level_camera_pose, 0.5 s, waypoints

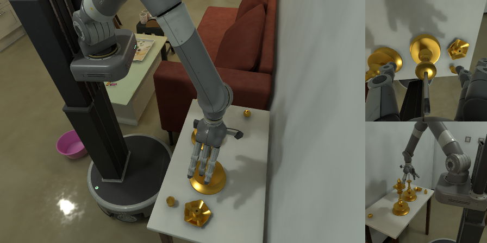R 73 758 519, -1 100 -2, -39 -2 -92, 151, tips 0 -88 177, 30 122 160, 0 87 179, -30 122 160. Base. Camera 1672, -3 74 67, 100 4 0
R518690380499600498461498408151t500500500i500500500m500500500r500500500 B500500500

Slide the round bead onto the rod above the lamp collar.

R521665381502600497462498408115t500516499i500503497m500477500r500503497
